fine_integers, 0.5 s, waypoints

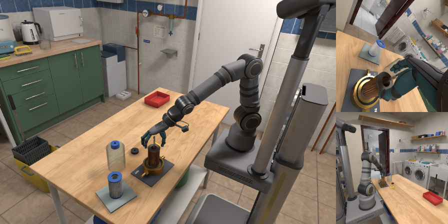R 355 358 966, 7 6 -100, 71 70 9, 62, tips 13 3 104, 17 75 105, 4 80 105. Base. Camera -34 975 1558, 41 -76 -50, -86 -50 6
35491,35805,96554,11919,28629,1242,6157,1254,321,10436,1747,7494,10534,367,7982,10512,0,0,0

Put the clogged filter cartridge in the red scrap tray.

35488,35777,94911,12102,28545,1246,3482,1262,1367,10434,1762,6719,10533,369,6985,10511,6,-7,0
